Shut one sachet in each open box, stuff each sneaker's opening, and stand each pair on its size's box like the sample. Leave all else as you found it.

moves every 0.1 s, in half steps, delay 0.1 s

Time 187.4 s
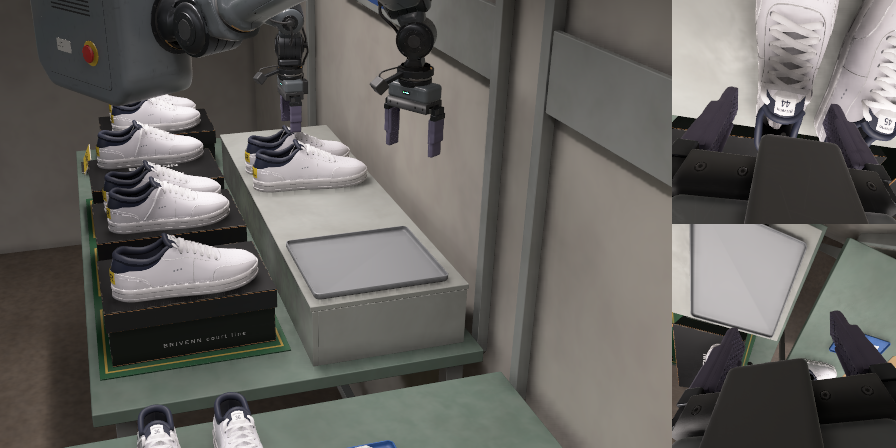C525 R536645657500600500573500431094e503545598 L469690820500600499529500404094e407594794

L506568501e529542467
L501550502
L501530502500500500468
L500518500
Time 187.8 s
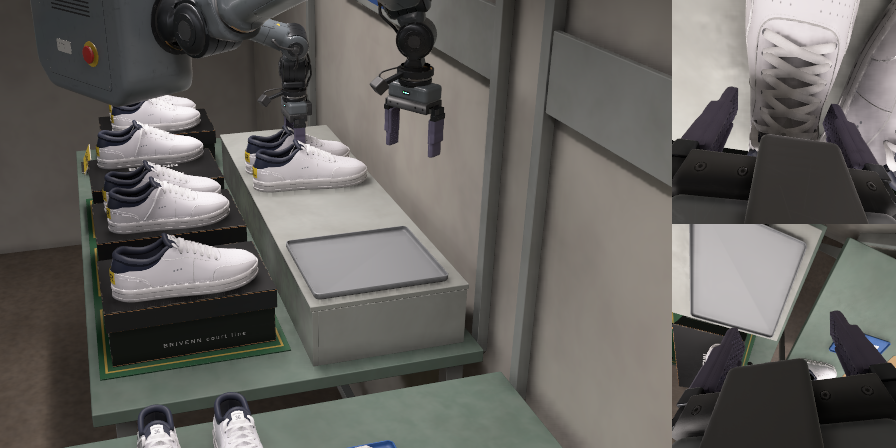C525 R536645657500600500573500431094e503545598 L470703821500600500530500405094e412602788

L500510500
hold
hold
hold
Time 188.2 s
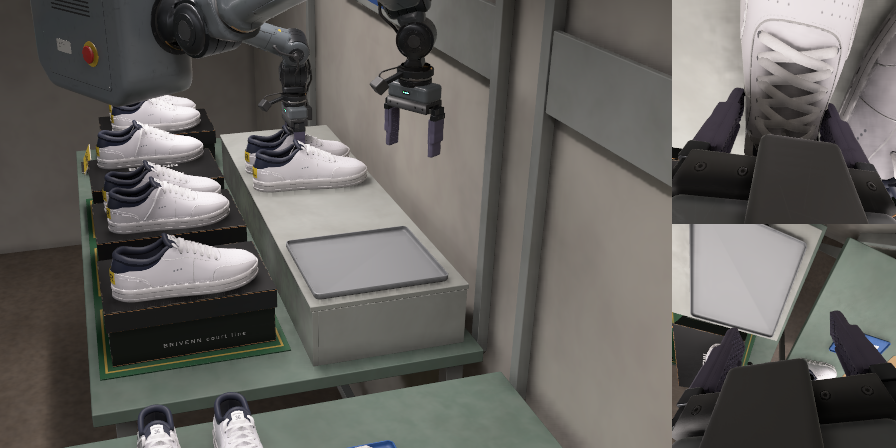C525 R536645657500600500573500431094e503545598 L470705821500600499530499405078e412603787

hold
hold
hold
L483482499
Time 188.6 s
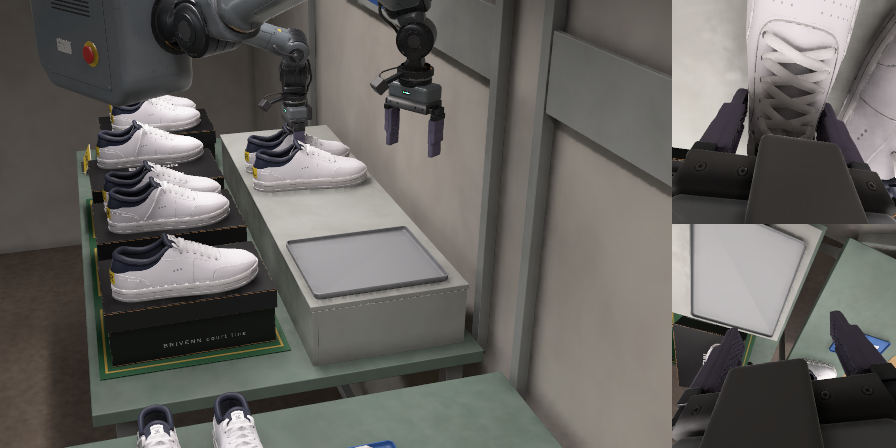C525 R536645657500600500573500431094e503545598 L470705821500600499530500405073e412603787

L460464497
L435460499
L414468491
L399482486e388470566
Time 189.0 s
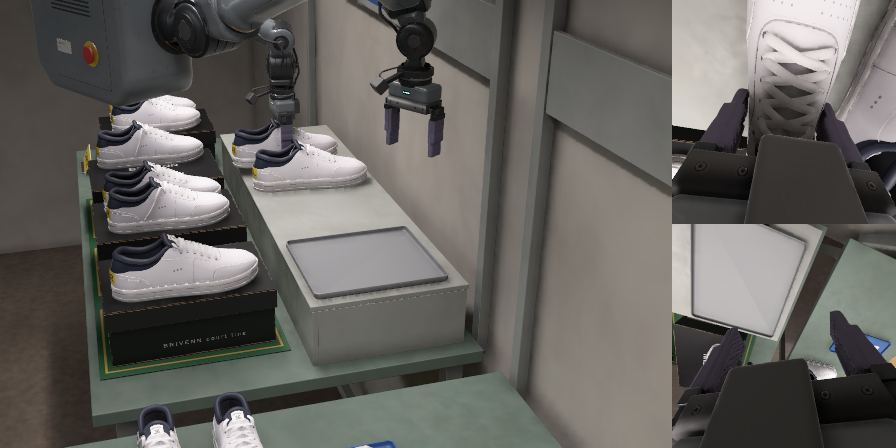C525 R536644657500600500573500431094e503545598 L456698819500600500530500405073e393596804

L395492488
L395498488
L395500488
L395500488
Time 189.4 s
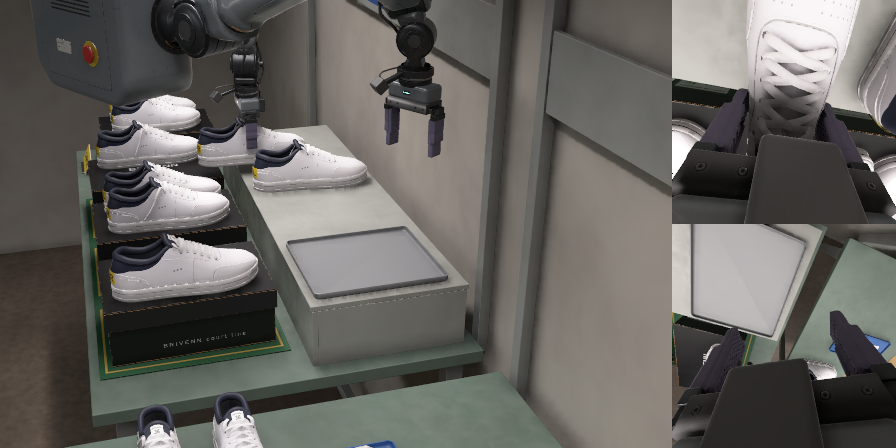C525 R536645657500600500573500431094e503545598 L433698817500600500530500405073e369593813

L395500488
L395500488e400488507
L395500488e406486501
L394500489e403492493
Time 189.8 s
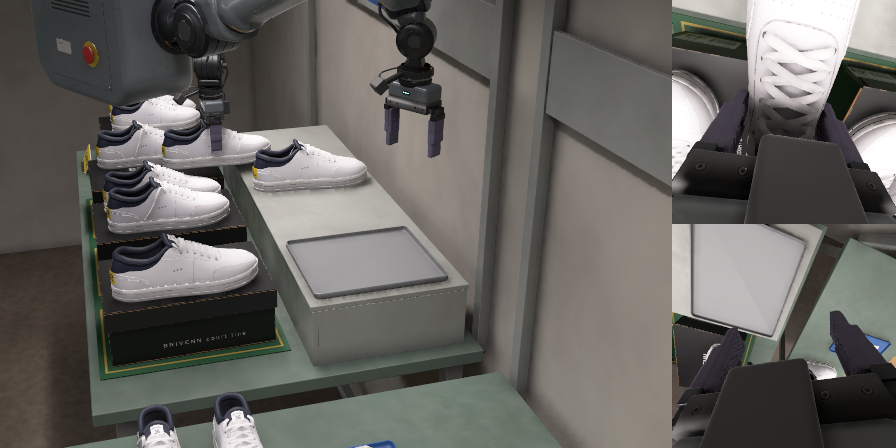C525 R536645657500600500573500431094e503545598 L410698814500600500530500404073e347591814

L394500489e399492486
L393502488e402492480
L395502488e405494473
L401508490e409494468
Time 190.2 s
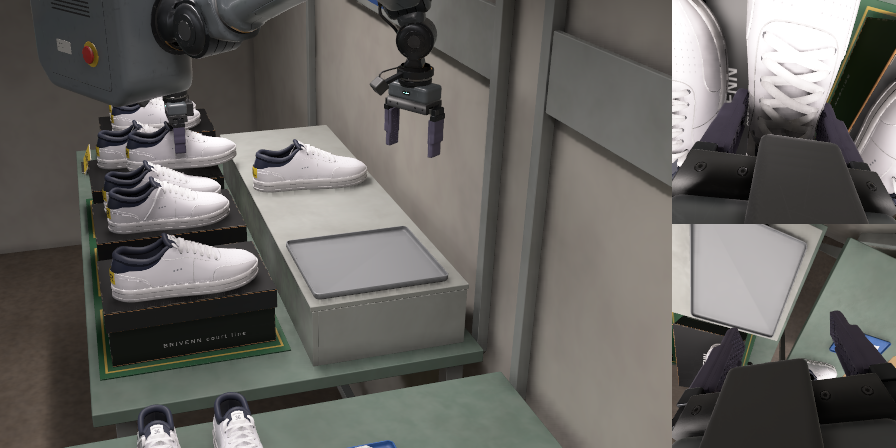C525 R536645657500600500573500431094e503545598 L386699811500600500530500404073e325589810

L408514490e422496467
L442526494
L480534498500500500521
L501526502
